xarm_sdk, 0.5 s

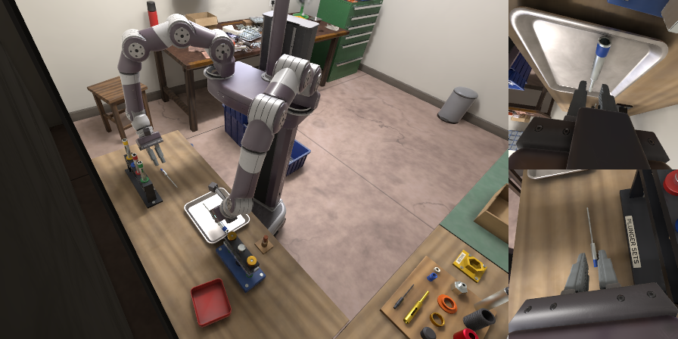R 395 -245 812, 14 63 -76, 98 -22 0, 20. L 447 132 818, -15 -53 -83, 96 -27 0, 24. Base. Camera 884 521 1625, -62 -36 -70, -57 81 9
right.set_servo_cartesian([395.0, -245.3, 812.5, 179.8, -40.2, 77.5])
right.set_gripper_position(181)
left.set_servo_cartesian([446.9, 131.9, 818.0, -179.9, 33.4, 74.5])
left.set_gripper_position(215)
base.move(0.0, 0.0, 0.0)

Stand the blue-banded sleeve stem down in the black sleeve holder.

right.set_servo_cartesian([394.4, -241.6, 776.6, 179.6, -39.8, 77.7])
left.set_servo_cartesian([446.5, 125.6, 781.5, -180.2, 33.8, 74.9])
base.move(0.1, -0.1, 0.0)
